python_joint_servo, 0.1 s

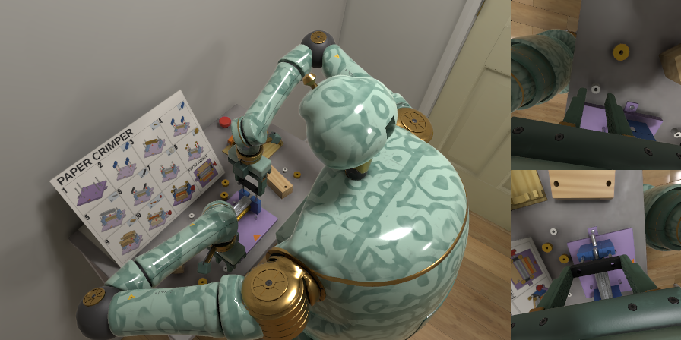R joints 111 23 -107 120 119 -88 32, 376 -58 128, 0 0 -100, -100 1 0, 72. L joints 83 41 -100 138 99 -103 41, 301 139 47, 0 0 -100, 100 -1 0, 30. Torso joints 285. Base. Camera -37 448 996, 39 -50 -78, -78 -62 1
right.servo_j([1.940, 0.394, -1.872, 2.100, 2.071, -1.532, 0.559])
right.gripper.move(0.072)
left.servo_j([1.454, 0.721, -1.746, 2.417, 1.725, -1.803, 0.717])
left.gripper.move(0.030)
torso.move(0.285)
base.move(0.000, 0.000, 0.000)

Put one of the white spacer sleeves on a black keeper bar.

right.servo_j([1.910, 0.390, -1.887, 2.099, 2.026, -1.518, 0.566])
right.gripper.move(0.061)
left.servo_j([1.404, 0.718, -1.761, 2.392, 1.655, -1.789, 0.699])
